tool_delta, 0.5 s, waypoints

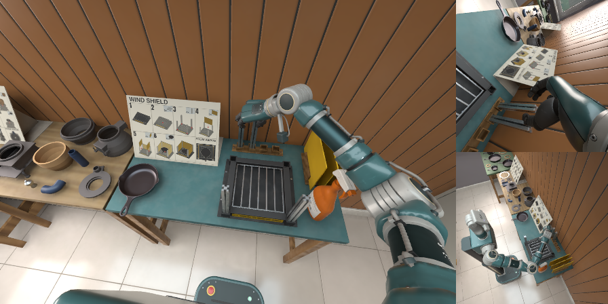R 84 489 502, 7 89 45, -99 1 13, 38, tips 15 20 124, 23 73 125, 6 73 126, -10 40 66, -22 39 59. Base. Camera 1560, 0 79 61, 100 0 0

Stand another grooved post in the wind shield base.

R422478548500499500500t500499500i500500500m500500500r500500500l500500500
